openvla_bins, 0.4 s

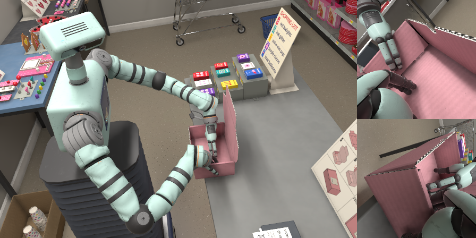R 151 207 1302, 57 70 42, 3 -54 84, 31, tips 13 28 105, 17 73 105, 4 70 106. L 146 131 1431, 13 78 61, -9 -61 79, 81, tips 13 11 102, 18 -89 104, 4 -90 105. Base. Camera 1832, -12 -77 -63

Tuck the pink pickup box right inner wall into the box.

129 129 126 136 122 124 75 128 133 128 128 128 128 128 128 128 128 128 128 128 128 128 255 128 127 129 128 128 128 128 129 128 128 128 128
